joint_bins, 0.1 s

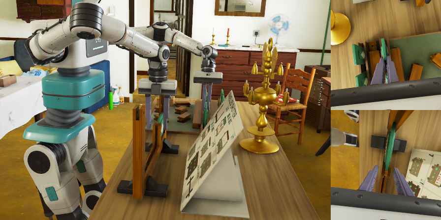R joints 116 34 -123 107 -74 68 -31, 438 -162 130, 0 -1 -100, 100 9 0, 47. L joints 97 41 -113 72 -59 63 -63, 570 221 98, 4 -37 -93, -99 -12 0, 7. Torso joints 387. Base. Camera 725 -1309 546, -21 93 -29, 97 23 3

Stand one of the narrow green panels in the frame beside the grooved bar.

132 132 133 128 133 132 124 95 132 129 129 129 128 133 130 0 128 128 128 128
